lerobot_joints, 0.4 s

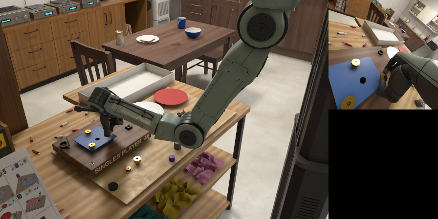R joints 2 19 86 -37 -95 72, 628 -133 96, 0 0 -100, 17 -99 0, 9, tips 23 36 128, 24 74 130, 8 54 76, -14 52 67. Torso joints 734. Base. Camera 56 831 869, 28 -81 -52, -94 -33 0
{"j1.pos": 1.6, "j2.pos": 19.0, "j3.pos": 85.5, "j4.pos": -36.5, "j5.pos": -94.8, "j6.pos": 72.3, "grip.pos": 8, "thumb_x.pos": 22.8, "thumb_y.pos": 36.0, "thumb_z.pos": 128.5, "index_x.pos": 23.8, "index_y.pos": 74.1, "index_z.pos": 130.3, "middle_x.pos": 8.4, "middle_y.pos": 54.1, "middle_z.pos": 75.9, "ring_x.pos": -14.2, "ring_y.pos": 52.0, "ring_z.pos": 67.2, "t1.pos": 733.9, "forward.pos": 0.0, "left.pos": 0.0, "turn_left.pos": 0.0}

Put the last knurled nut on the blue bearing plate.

{"j1.pos": 1.6, "j2.pos": 18.7, "j3.pos": 83.5, "j4.pos": -36.4, "j5.pos": -92.9, "j6.pos": 73.8, "grip.pos": 0, "thumb_x.pos": 22.7, "thumb_y.pos": 40.6, "thumb_z.pos": 126.2, "index_x.pos": 25.0, "index_y.pos": 67.3, "index_z.pos": 126.7, "middle_x.pos": 8.4, "middle_y.pos": 53.7, "middle_z.pos": 76.2, "ring_x.pos": -14.3, "ring_y.pos": 52.0, "ring_z.pos": 67.3, "t1.pos": 734.0, "forward.pos": 0.3, "left.pos": 0.0, "turn_left.pos": 0.0}
